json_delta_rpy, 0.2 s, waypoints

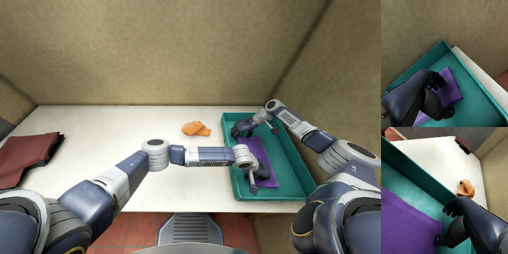R 530 -297 63, 0 -7 -100, -1 100 -7, 57, tips 15 10 124, 21 83 125, 4 82 125, -13 83 121, -28 85 109. L 297 -303 66, 0 -4 -100, -1 100 -4, 58, tips 15 -11 124, 21 -84 125, 4 -84 125, -13 -83 122, -28 -85 109. Base. Head 0 52. Camera 110 -3 694, 62 0 -79, 0 -100 0

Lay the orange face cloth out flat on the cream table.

{"right": {"position": {"x": 0.1, "y": 3.9, "z": 29.0}, "rotation": {"roll": -0.4, "pitch": 0.1, "yaw": 0.0}, "thumb": {"thumb_x": 0.1, "thumb_y": -0.4, "thumb_z": 0.0}, "index": {"index_x": 0.0, "index_y": 0.2, "index_z": 0.0}, "middle": {"middle_x": 0.0, "middle_y": 0.2, "middle_z": 0.0}, "ring": {"ring_x": 0.0, "ring_y": 0.2, "ring_z": 0.0}, "little": {"little_x": -0.1, "little_y": 0.0, "little_z": 0.0}}, "left": {"position": {"x": 0.0, "y": 2.6, "z": 28.3}, "rotation": {"roll": -1.4, "pitch": 0.1, "yaw": 0.0}, "thumb": {"thumb_x": 0.1, "thumb_y": 0.2, "thumb_z": 0.0}, "index": {"index_x": 0.3, "index_y": 0.3, "index_z": 0.0}, "middle": {"middle_x": 0.1, "middle_y": 0.5, "middle_z": 0.0}, "ring": {"ring_x": 0.0, "ring_y": -0.2, "ring_z": 0.0}, "little": {"little_x": 0.1, "little_y": -0.2, "little_z": 0.0}}, "base": {"forward": 0.0, "left": 0.2, "turn_left": 0.0}}
